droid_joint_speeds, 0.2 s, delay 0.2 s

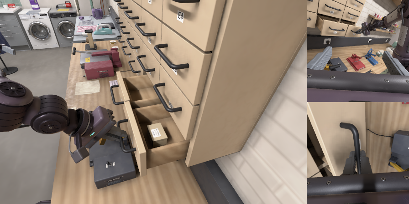R joints 153 -3 94 119 55 9 91, 348 -605 52, 57 -37 -73, -53 52 -68, 10. L joints 53 40 -12 127 -60 24 -71, 377 -3 182, 1 -100 -7, -95 -3 31, 110. Torso joints 861. Camera 95 -839 454, 70 35 -63, 46 -89 2

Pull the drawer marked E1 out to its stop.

[0.03, -0.07, -0.05, 0.10, 0.02, 0.03, -0.05, 1.00, 0.00, 0.00, 0.01, 0.00, 0.00, 0.01, 0.01, 0.00, -0.003]
